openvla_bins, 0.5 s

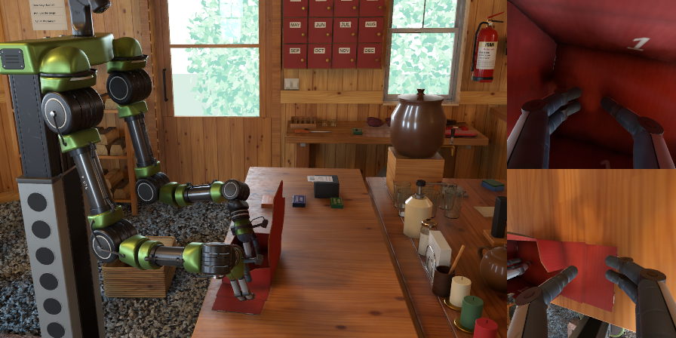R -15 335 1440, 33 71 62, -2 66 -75, 39, tips 0 -29 145, 12 28 147, -12 27 147. L 2 300 1730, 29 87 39, -7 42 -90, 27, tips 0 22 144, 12 -22 146, -12 -23 146. Base. Camera 1650, -1 -95 -30

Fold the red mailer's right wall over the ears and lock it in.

127 136 126 131 128 128 80 128 128 128 128 128 128 128 128 128 127 131 129 128 128 129 65 128 131 129 128 128 128 128 128 128 128 128 128
